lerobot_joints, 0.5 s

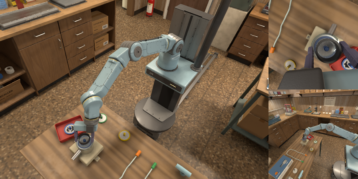R joints 11 71 24 48 -15 47 -57, 833 29 922, 40 31 -86, 63 -78 1, 64. Torso joints 582. Base. Camera 1064 380 1706, -58 -37 -72, -61 79 9
{"j1.pos": 11.1, "j2.pos": 70.6, "j3.pos": 24.0, "j4.pos": 48.5, "j5.pos": -14.7, "j6.pos": 46.7, "j7.pos": -57.0, "grip.pos": 89, "t1.pos": 581.6, "forward.pos": 0.0, "left.pos": 0.0, "turn_left.pos": 0.0}

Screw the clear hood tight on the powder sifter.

{"j1.pos": 13.4, "j2.pos": 80.5, "j3.pos": 38.6, "j4.pos": 28.1, "j5.pos": -31.5, "j6.pos": 75.1, "j7.pos": -91.1, "grip.pos": 29, "t1.pos": 580.6, "forward.pos": 0.1, "left.pos": 0.0, "turn_left.pos": 0.0}
